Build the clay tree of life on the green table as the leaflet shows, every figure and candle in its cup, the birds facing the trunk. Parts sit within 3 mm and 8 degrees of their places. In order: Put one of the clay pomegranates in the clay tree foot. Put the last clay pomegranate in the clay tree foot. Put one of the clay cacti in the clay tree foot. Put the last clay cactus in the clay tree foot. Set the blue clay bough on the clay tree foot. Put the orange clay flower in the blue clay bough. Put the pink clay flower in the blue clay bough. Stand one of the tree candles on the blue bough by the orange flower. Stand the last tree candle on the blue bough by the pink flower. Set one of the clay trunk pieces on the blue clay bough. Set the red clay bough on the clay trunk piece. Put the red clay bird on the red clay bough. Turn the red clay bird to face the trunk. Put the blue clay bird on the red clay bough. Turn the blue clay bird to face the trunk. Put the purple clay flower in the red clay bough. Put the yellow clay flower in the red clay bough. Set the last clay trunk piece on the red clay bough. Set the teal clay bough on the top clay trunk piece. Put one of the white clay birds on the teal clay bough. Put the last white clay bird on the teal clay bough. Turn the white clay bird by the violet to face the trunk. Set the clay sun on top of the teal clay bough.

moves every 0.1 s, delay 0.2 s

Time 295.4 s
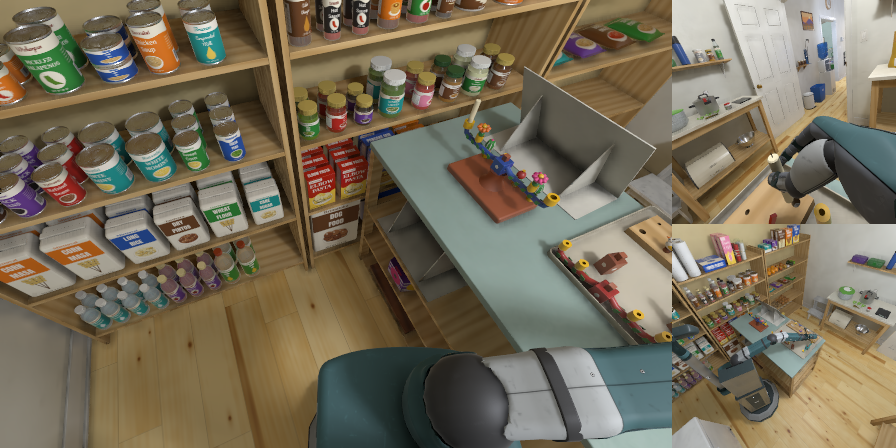C555 R761663279558557558571500430003t515533624i516559626m507544568e628596264 E500554

R460489537500494500500
R460492538500494501500
R459493539500493501500
R459493539500493501500
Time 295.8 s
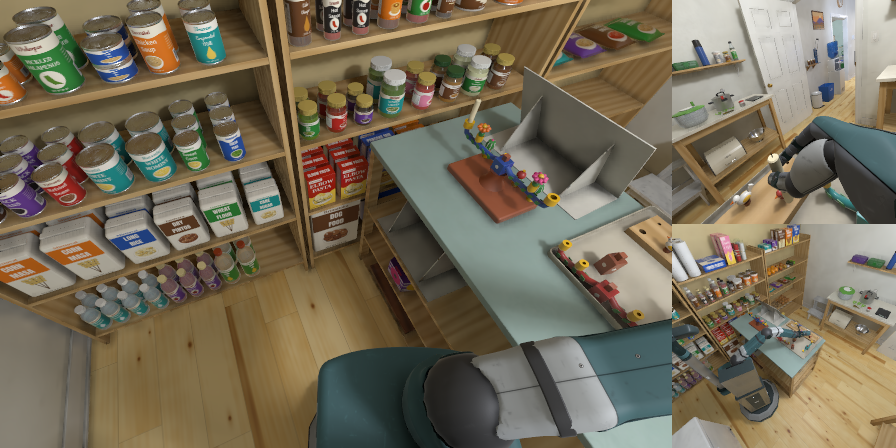C555 R743655294553557563576500436003t515533624i516559626m507544564e620578269 E500554

R459493539500493500500
R460493539500492500500
R460493539500492500500
R460492539500492501500
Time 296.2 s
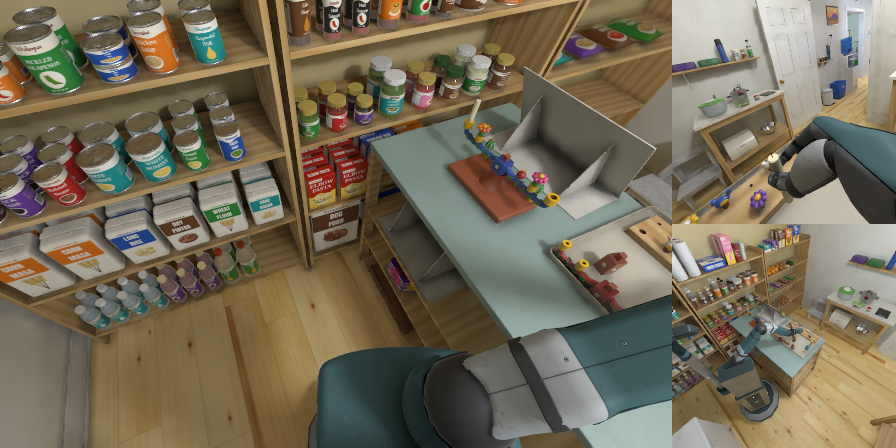C555 R728652307548557567581500442003t515533624i516559626m507544564e611567274 E500554

R459492539500492501500
R459492539500492500500t502508498m500501499
R459493539500491500500
R459493539500491500500
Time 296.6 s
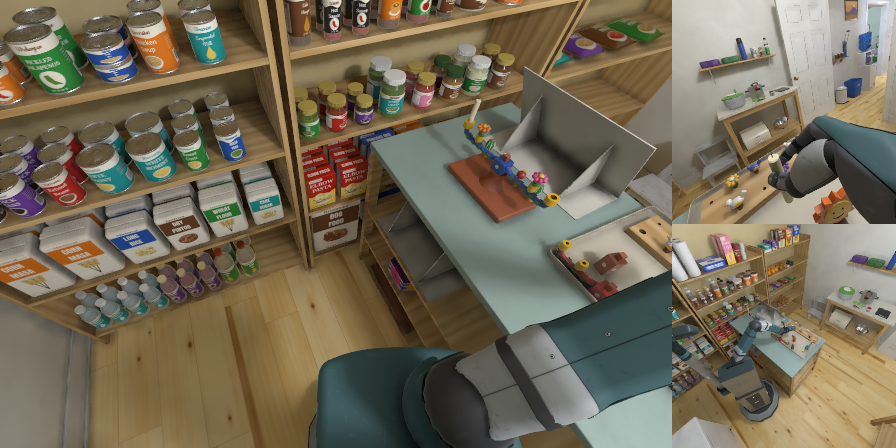C555 R711649322540558571587500451003t515533624i516559626m507544564e602559279 E500554

R459493539500491501500
R459493538500491501500
R459492538500491500500
R459492539500490500500
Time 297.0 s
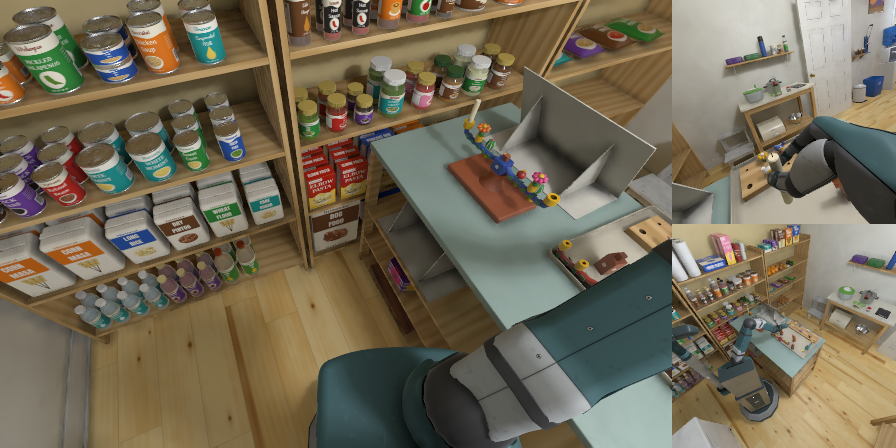C555 R691646340530558576593500463004t515533624i516559626m507545563e594554282 E500554

R459493539500490500500
R459493538500490500500
R459492538500490500500
R459493538500490501500
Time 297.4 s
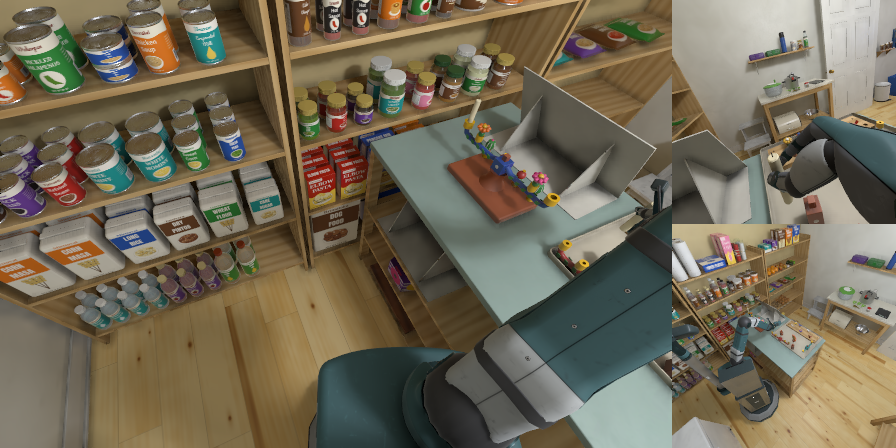C555 R674643355520558579597500476004t515533624i516559626m507545563e586550286 E500554

R461494537501490500500
R464495533501491500500
R470497527500493500500
R478499520500494501500
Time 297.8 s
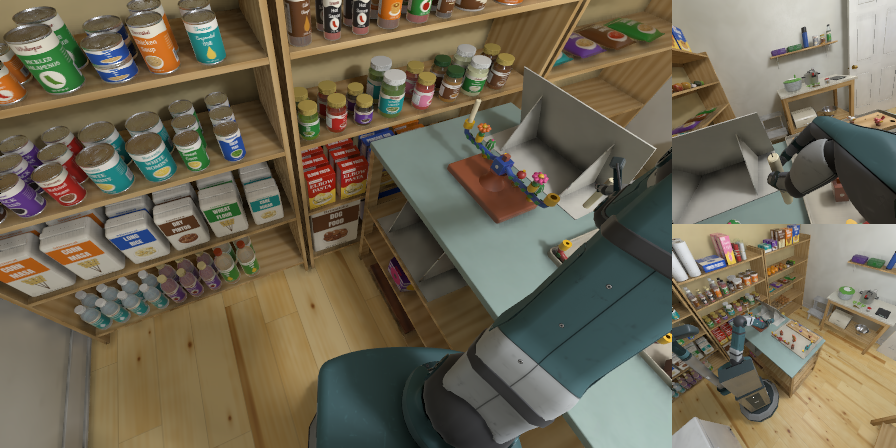C555 R657640370508558581600499490004t515533624i516559626m507545563e579548288 E500554

R485501514
R492504508500498500500
R496505504
R498504502
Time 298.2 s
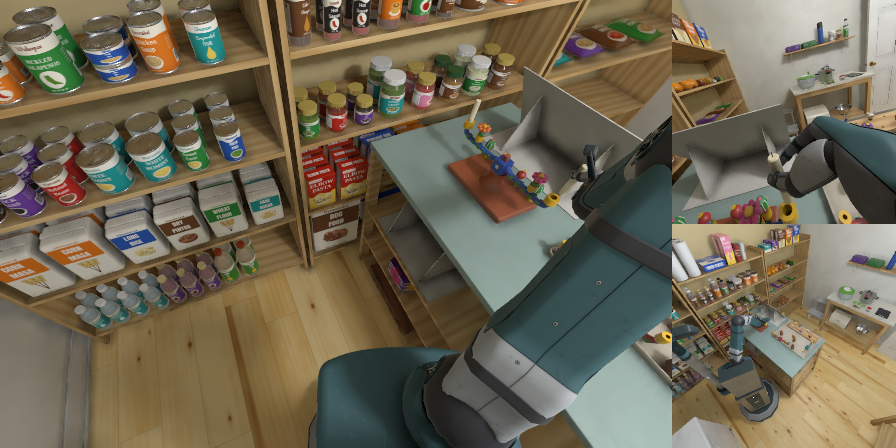C555 R648639379501558582600500498004t515533624i516559626m507545563e576547291 E500554

R499503501
R500502500500500500500
hold
hold
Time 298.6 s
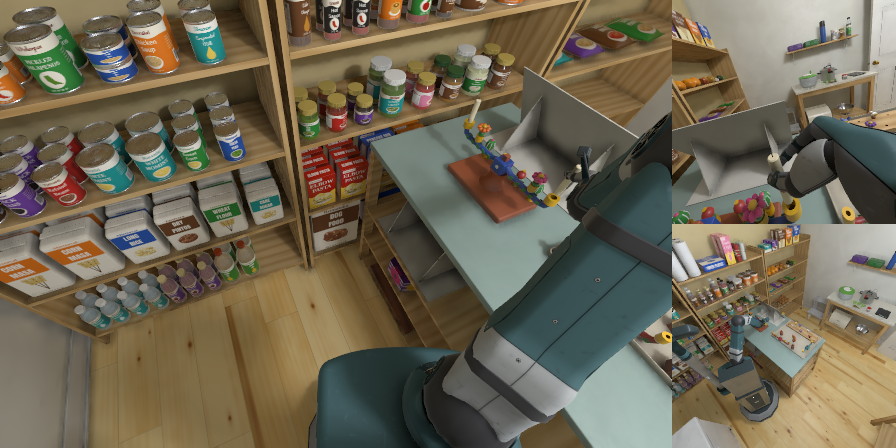C555 R647641380501558582600500499004t515533624i516559626m507545563e577548292 E500554

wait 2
R498503498
R497505496501500499500
R498506497
R501505500
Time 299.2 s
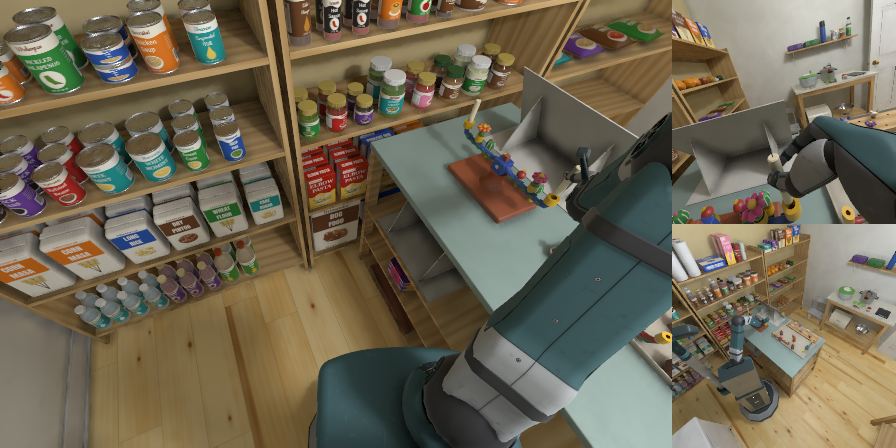C555 R646642379501558582600500499004t515533624i516559626m507545563e577548292 E500554

R502506502
R503506502
R502505501
R500504500
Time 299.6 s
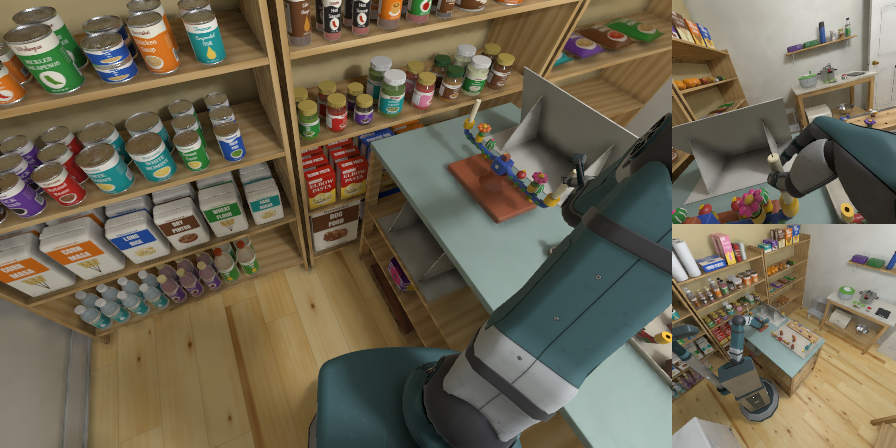C555 R646644379501557582600499499004t515533624i516559626m507545563e578549293 E500554

R499504500
R500503500
R500502500
hold
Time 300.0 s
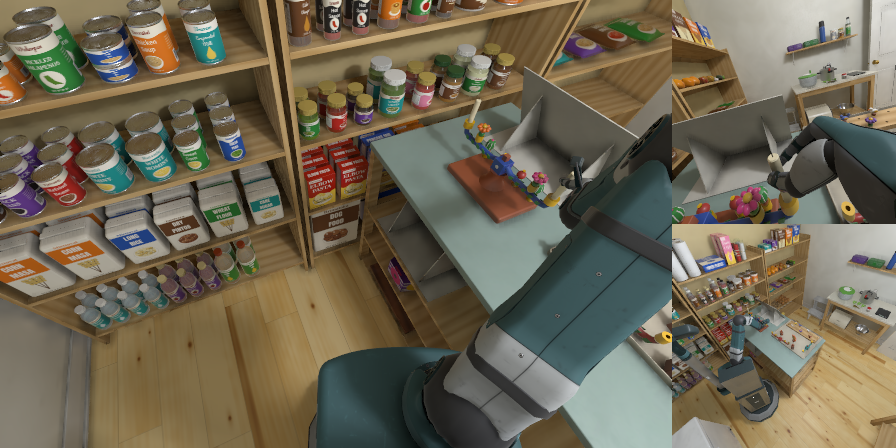C555 R647646379501557582600499499004t515533624i516559626m507545563e579550294 E500554

hold
hold
R500504500
R500507500
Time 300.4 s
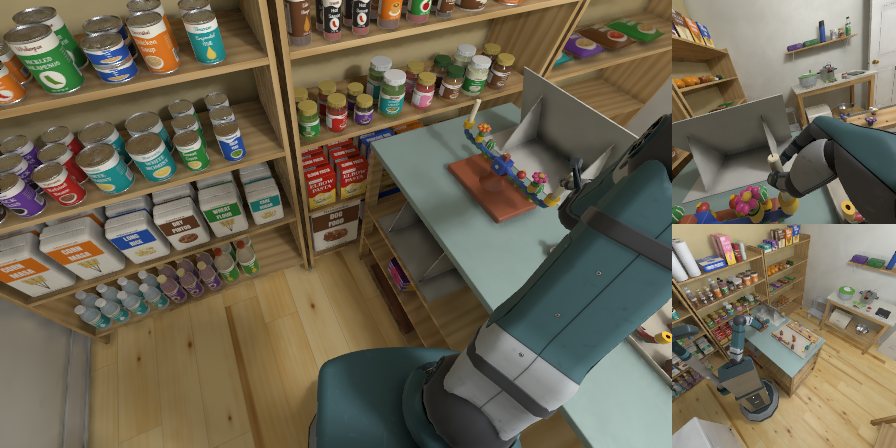C555 R647647379501557582600499499004t515533624i516559626m507545563e580551295 E500554

R500507500
R500504500
hold
hold
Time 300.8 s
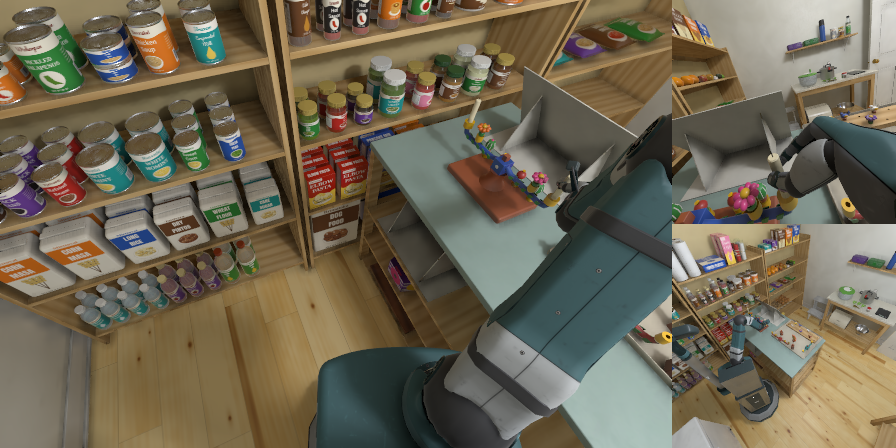C555 R647649379501557582600499499004t515533624i516559626m507545563e581552296 E500554

hold
Rt501504499i501496499
Rt499500500i500499500
Rt500498500i500502500
Rt500496500i499504500
Rt500490500i499512499m500500502
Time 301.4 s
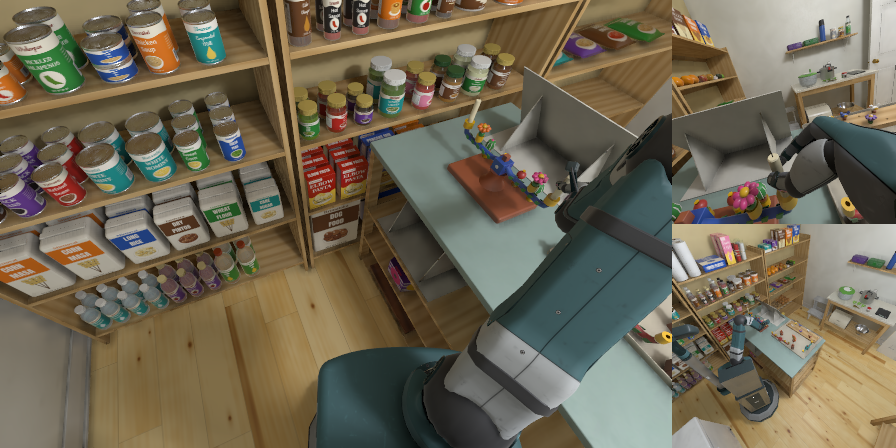C555 R647649379501557582600499499005t515532624i516560626m507545563e581552296 E500554

Rt500479500i499522499m500501504
Rt500484500i500518500m500500505
Rm499500506
Rm499499505
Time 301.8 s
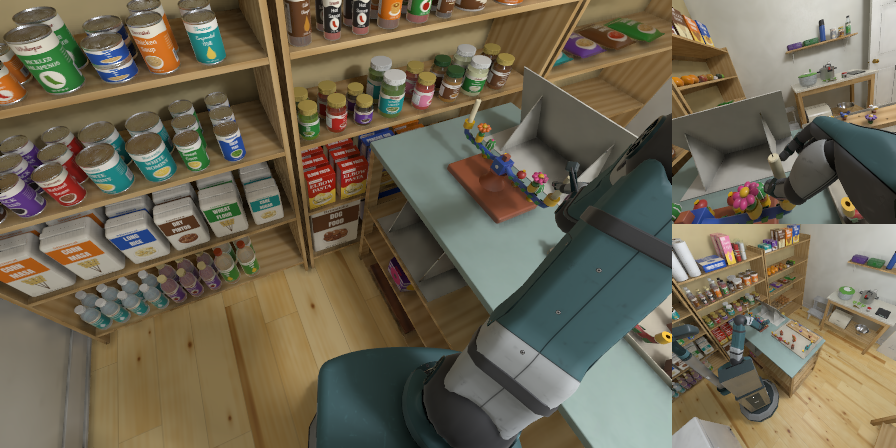C555 R647649379501557582600499499020t515523625i515570625m507545565e581552296 E500554

Rm500499505
Rm500499504
hold
R500495500
R500487500
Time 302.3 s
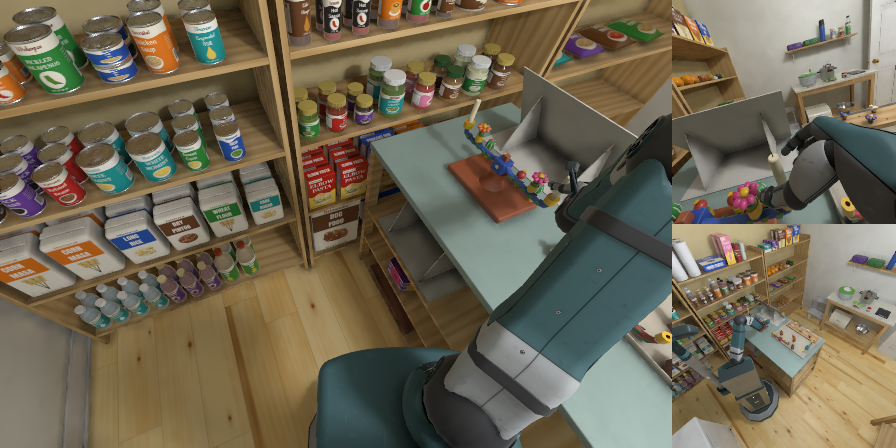C555 R647649379501557582600499499035t515512624i515581626m506544572e581552296 E500554

R502482493500501500500
R506482482500503500500
R510489470500505500500
R514500459499507500500
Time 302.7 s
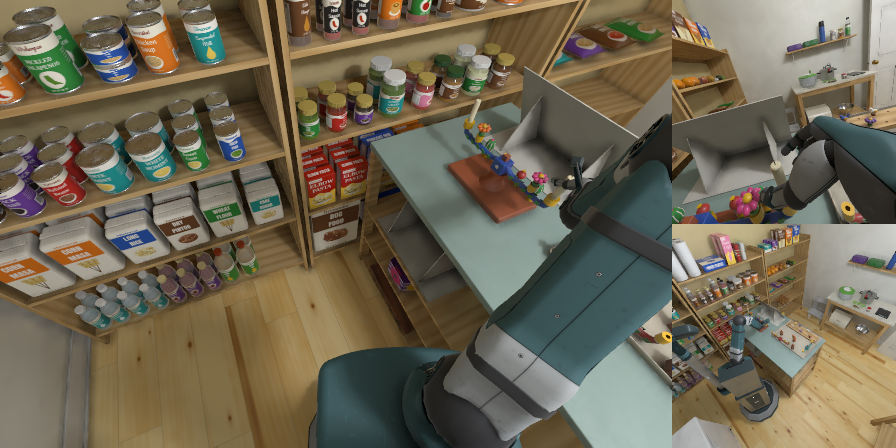C555 R647645378502557582600499499035t515512624i515581626m506544574e579550293 E500554

R516508453499508500500
R516511451499509500500
R516513451499510501500
R517514451499510501500
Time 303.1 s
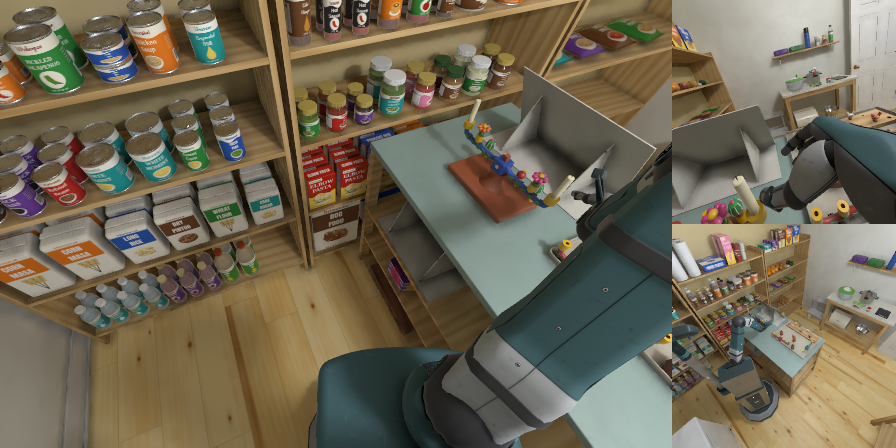C555 R652644363510558581599499489035t515512624i515581626m506544574e578546286 E500554

R517515450498510500500
R517515450498510500500
R517515450499511501500
R517515450499511501500
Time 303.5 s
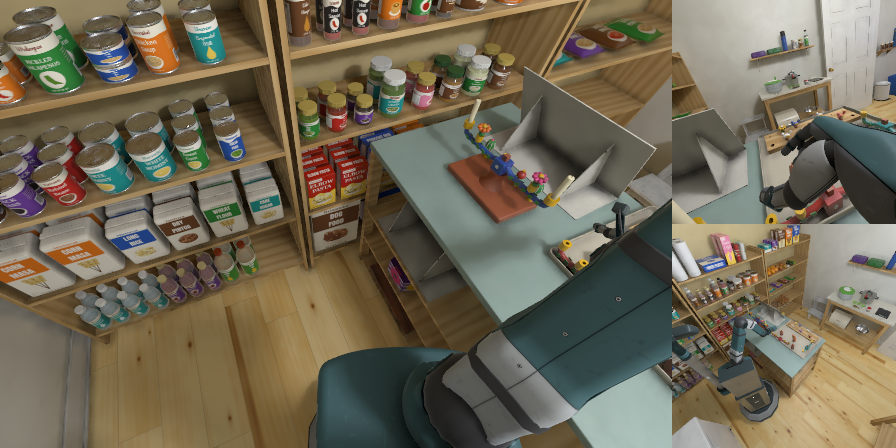C555 R658648345519559579597499477035t515512624i515581626m506544574e581546281 E500554

R517515450498511500500
R517515450498511500500
R516515449499511501500
R516515449499511501500
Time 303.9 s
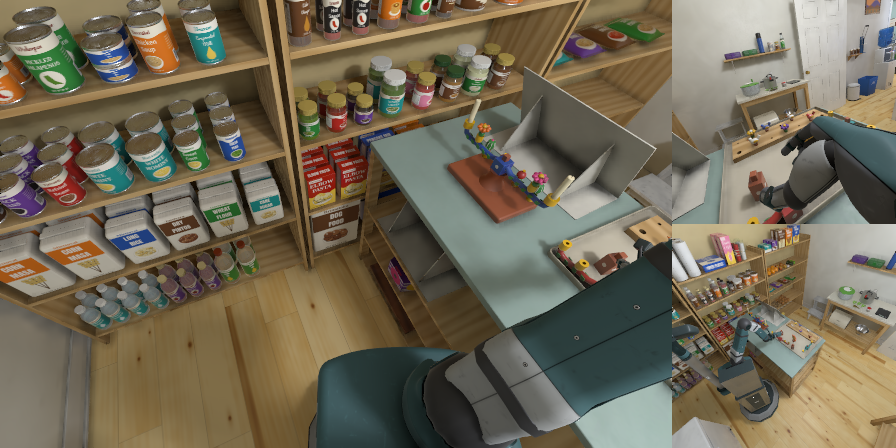C555 R666655322531560573592500461035t515512624i515581626m506544574e586548277 E500554

R517514450499511500500
R517515450499511500500
R517515450499511501500
R516515450499511501500
